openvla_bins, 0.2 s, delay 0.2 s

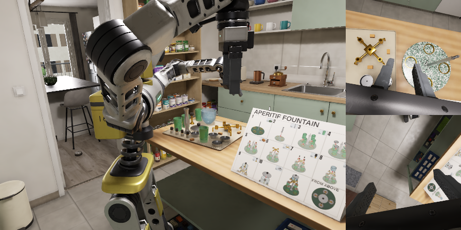R 134 -73 543, 5 96 29, 9 -29 95, 110. L 351 -118 1277, 53 64 56, 58 21 -79, 36. Base. Camera 555, -5 -96 -29

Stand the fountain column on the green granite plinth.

128 128 128 128 128 128 255 93 132 151 126 131 132 83 128 128 128
